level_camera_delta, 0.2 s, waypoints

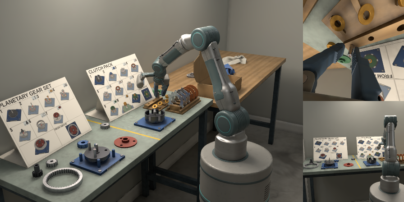R 17 791 2133, -8 87 48, -99 0 -17, 25. Base. Camera 838, -1 36 93, 100 2 0

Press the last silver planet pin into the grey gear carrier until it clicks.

R500502500 B500500500
